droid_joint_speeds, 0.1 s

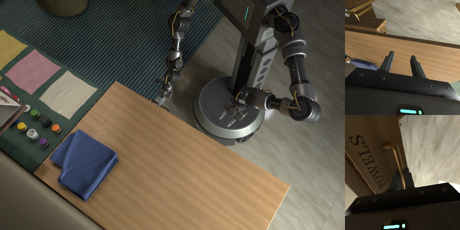R joints 35 6 -96 42 12 -20 -18, 577 -44 695, 68 30 -67, -62 -27 -74, 12. L joints 74 66 -120 133 -28 -55 -40, 393 341 945, 49 -4 -87, -18 97 -15, 44. Torso joints 879. Base. Camera 986 853 2482, -22 -40 -89, -85 53 -3

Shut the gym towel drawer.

[0.01, -0.03, 0.01, -0.06, -0.02, 0.04, 0.01, 1.00, 0.00, 0.00, 0.00, 0.00, 0.00, 0.00, 0.00, 0.60, 0.000, 0.000, 0.000, 0.00]
